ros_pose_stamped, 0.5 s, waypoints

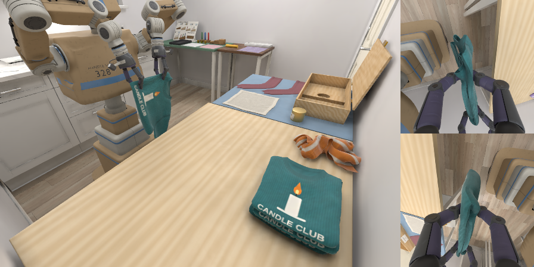R 356 -50 165, 20 18 -96, -97 -10 -22, 3, tips 0 -11 144, 0 8 144. L 355 102 166, 19 -19 -96, 97 -10 22, 3, tips 0 9 143, 0 -10 144. Base. Camera 1059 -558 468, -48 67 -57, 82 57 -1
right_pose: {position: {x: 0.3561, y: -0.0501, z: 0.1648}, orientation: {x: -0.742, y: 0.657, z: -0.015, w: 0.134}}
right_gripper: {position: 0.0026}
right_thumb: {thumb_x: 0.0000, thumb_y: -0.0113, thumb_z: 0.1435}
right_index: {index_x: 0.0000, index_y: 0.0079, index_z: 0.1437}
left_pose: {position: {x: 0.3548, y: 0.1019, z: 0.1658}, orientation: {x: 0.740, y: 0.658, z: 0.010, w: 0.137}}
left_gripper: {position: 0.0025}
left_thumb: {thumb_x: 0.0000, thumb_y: 0.0091, thumb_z: 0.1430}
left_index: {index_x: 0.0000, index_y: -0.0100, index_z: 0.1441}
base: {forward: 0.0000, left: 0.0000, turn_left: 0.000}

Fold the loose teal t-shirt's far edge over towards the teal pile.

right_pose: {position: {x: 0.3563, y: -0.0503, z: 0.1646}, orientation: {x: -0.742, y: 0.657, z: -0.015, w: 0.134}}
right_gripper: {position: 0.0000}
right_thumb: {thumb_x: 0.0000, thumb_y: 0.0097, thumb_z: 0.1318}
right_index: {index_x: 0.0000, index_y: -0.0226, index_z: 0.1242}
left_pose: {position: {x: 0.3552, y: 0.1016, z: 0.1655}, orientation: {x: 0.740, y: 0.658, z: 0.010, w: 0.137}}
left_gripper: {position: 0.0000}
left_thumb: {thumb_x: 0.0000, thumb_y: -0.0104, thumb_z: 0.1321}
left_index: {index_x: 0.0000, index_y: 0.0221, index_z: 0.1239}
base: {forward: -0.0001, left: 0.0000, turn_left: 0.000}
